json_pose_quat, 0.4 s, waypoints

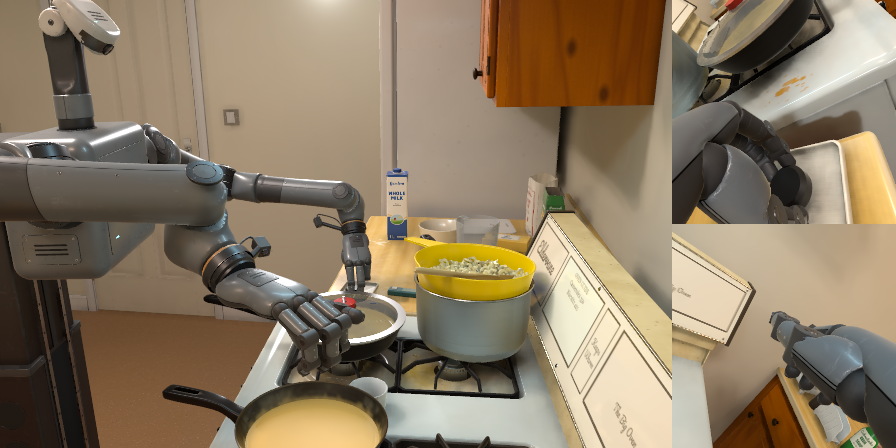R 504 -468 1164, 31 -26 -91, 71 -58 41, 0, tips 66 95 79, 27 81 104, 6 85 110, -16 79 105. L 538 334 934, 1 0 -100, -20 98 0, 32, tips 16 -23 123, 26 -72 125, 6 -71 124, -13 -41 58. Base. Camera 568 -1065 1507, -5 96 -28, 100 4 -3
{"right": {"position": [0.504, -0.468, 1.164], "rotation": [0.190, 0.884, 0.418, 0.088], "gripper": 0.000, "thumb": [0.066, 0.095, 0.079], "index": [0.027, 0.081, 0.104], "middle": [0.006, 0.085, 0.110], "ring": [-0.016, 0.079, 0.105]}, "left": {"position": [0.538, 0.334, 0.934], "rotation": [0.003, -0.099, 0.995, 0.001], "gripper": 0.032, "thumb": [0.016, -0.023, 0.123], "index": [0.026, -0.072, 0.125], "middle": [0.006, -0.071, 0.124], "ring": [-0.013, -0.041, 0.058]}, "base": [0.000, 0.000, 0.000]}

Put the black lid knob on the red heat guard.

{"right": {"position": [0.504, -0.468, 1.165], "rotation": [0.192, 0.883, 0.421, 0.086]}, "left": {"position": [0.537, 0.334, 0.936], "rotation": [0.001, -0.096, 0.995, -0.001], "gripper": 0.018, "thumb": [0.018, -0.036, 0.120], "index": [0.025, -0.063, 0.123], "middle": [0.006, -0.066, 0.123], "ring": [-0.013, -0.041, 0.057]}, "base": [-0.001, 0.000, 0.000]}
